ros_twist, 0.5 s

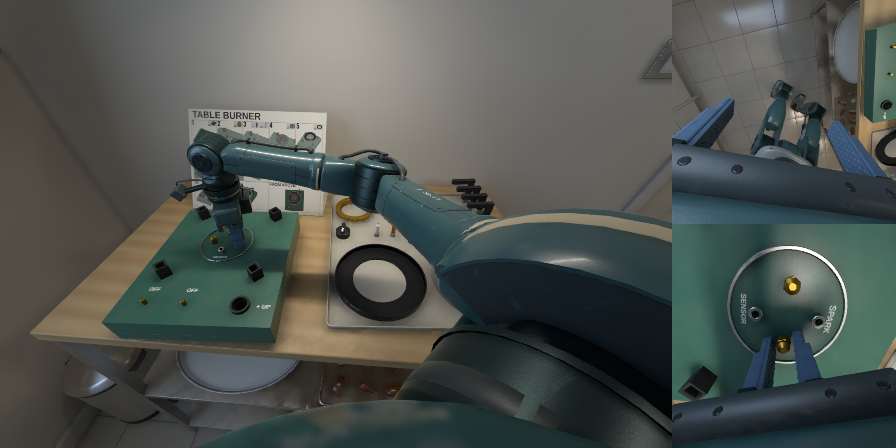R 565 -165 932, 0 1 -100, 92 -38 0, 22. L 309 251 1210, 0 0 -100, 34 -94 0, 110. Base. Head -41 40. Camera 94 -56 1335, 58 -50 -64, -65 -76 0

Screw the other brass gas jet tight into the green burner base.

right_twist: {linear: {x: -0.001, y: 0.000, z: 0.000}, angular: {x: -0.01, y: -0.02, z: 2.01}}
right_gripper: {position: 0.022}
left_twist: {linear: {x: 0.000, y: 0.000, z: 0.000}, angular: {x: 0.00, y: 0.00, z: 0.00}}
left_gripper: {position: 0.110}
cmd_vel: {linear: {x: 0.000, y: 0.000}, angular: {z: 0.000}}
head: {pan: 0.00, tilt: 0.00}
